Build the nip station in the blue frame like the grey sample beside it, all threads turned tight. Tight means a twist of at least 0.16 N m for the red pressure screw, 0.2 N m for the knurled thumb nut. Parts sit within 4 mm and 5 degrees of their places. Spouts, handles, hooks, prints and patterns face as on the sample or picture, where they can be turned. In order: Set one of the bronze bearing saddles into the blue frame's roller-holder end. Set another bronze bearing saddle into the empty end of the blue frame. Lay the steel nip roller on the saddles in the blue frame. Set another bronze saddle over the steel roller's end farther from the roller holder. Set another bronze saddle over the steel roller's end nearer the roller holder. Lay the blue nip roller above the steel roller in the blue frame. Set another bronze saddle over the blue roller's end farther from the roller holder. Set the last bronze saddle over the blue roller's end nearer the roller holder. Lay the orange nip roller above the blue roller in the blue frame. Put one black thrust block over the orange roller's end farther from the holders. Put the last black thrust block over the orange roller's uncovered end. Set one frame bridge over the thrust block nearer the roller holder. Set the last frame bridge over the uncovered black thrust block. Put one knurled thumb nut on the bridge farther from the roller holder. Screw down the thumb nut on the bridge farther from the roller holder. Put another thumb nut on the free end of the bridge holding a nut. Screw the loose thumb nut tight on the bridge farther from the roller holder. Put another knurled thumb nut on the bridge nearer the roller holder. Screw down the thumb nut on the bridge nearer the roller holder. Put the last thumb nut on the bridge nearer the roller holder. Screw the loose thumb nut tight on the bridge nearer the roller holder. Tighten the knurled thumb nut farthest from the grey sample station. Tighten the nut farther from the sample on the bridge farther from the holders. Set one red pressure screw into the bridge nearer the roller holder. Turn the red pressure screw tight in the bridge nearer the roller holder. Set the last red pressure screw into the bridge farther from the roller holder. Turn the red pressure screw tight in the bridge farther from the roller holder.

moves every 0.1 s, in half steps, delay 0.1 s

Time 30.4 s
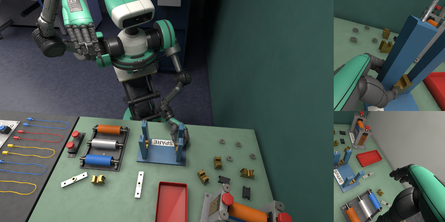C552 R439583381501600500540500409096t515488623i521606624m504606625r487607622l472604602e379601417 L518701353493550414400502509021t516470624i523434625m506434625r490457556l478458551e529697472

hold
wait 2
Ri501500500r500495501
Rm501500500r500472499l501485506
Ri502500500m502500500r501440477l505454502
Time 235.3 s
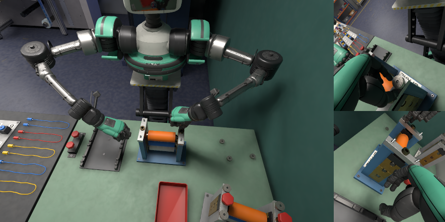C552 R448674349500600500600500490034t515522624i524571625m506571625r490540566l479539560e367611406 L517659355500600500586500449011t515472625i515435625m507456575r490460566l478461560e600609391

L516500522
L508500515
hold
hold
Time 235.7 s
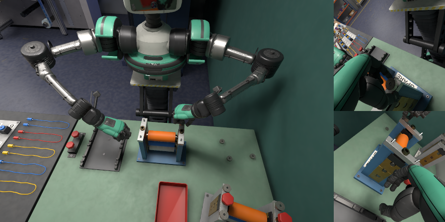C552 R449674349500600500600500490034t515522624i524571625m506571625r490540566l479539560e367611406 L520659358500600500586500449017t515476624i515430625m507456575r490460566l478461560e602609395

hold
hold
hold
L498500499
hold
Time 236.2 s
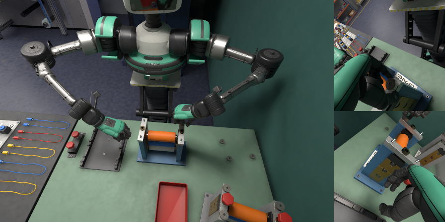C552 R448674349500600500600500490034t515522624i524571625m506571625r490540566l479539560e367611406 L520660358500600500586500449017t515476624i515430625m507456575r490460566l478461560e602609395

hold
hold
Lt500493500i500505500
L500498500500502500500t500488500i500511500
L500500500500504500500t500495500i500503500
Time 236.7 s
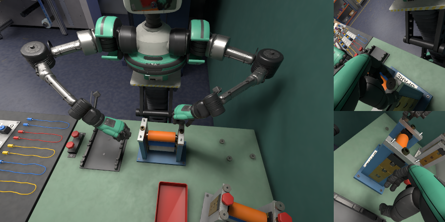C552 R448674349500600500600500490034t515522624i524571625m506571625r490540566l479539560e367611406 L520660358500600500586500449016t515475625i515431625m507456575r490460566l478461560e602609394

L500500500t501493497i502509497m500500498r500500498l501500499
L500500500500504500500t502480492i504521492m500500497r500500497l501500497
L500500500500508500500t503474489i505527489m500500497
L500498500500514500500t501482494i502519494m500500497r500500497l501500497
